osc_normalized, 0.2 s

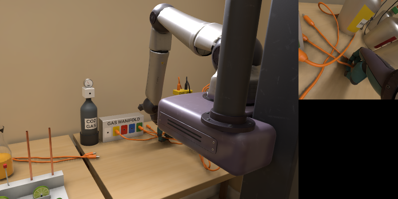R 509 -129 786, 1 0 -100, 19 -98 0, 0, tips 17 38 105, 20 47 106, 6 45 63, -10 42 56, -22 42 51. Base. Camera -303 462 1253, 83 -50 -25, -51 -86 4

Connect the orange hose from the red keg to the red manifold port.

[-0.101, 0.123, 0.027, 0.000, -0.001, -0.165, 0.99, 0.000, 0.000, 0.000, 0.000, 0.000, 0.000, 0.000, 0.000, 0.000, 0.000, 0.007, -0.007, 0.000, 0.000, 0.000, 0.000, 0.000, 0.000]
